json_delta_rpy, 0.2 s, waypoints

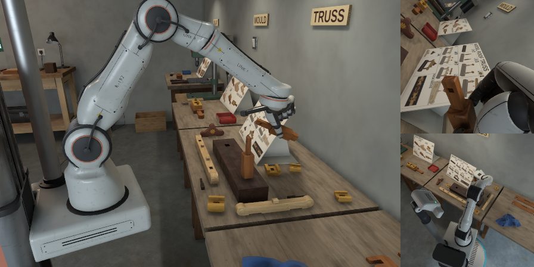R 764 83 198, 43 12 -90, 47 82 34, 17, tips 21 40 176, 22 93 177, 9 64 89, -14 60 80, -31 59 73. Base. Camera 56 -758 592, 37 86 -36, 91 -41 -2

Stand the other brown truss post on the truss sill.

{"arm": {"position": {"x": -11.1, "y": 24.2, "z": 8.6}, "rotation": {"roll": 5.3, "pitch": 4.3, "yaw": -5.3}, "grip": 0.01, "thumb": {"thumb_x": 2.9, "thumb_y": 26.5, "thumb_z": -7.8}, "index": {"index_x": 3.8, "index_y": -25.2, "index_z": -8.0}, "middle": {"middle_x": 0.0, "middle_y": 0.1, "middle_z": 0.0}, "ring": {"ring_x": -0.3, "ring_y": 0.4, "ring_z": -0.5}, "little": {"little_x": 0.6, "little_y": -0.1, "little_z": 0.0}}, "base": {"forward": 0.1, "left": 0.0, "turn_left": 0.0}}
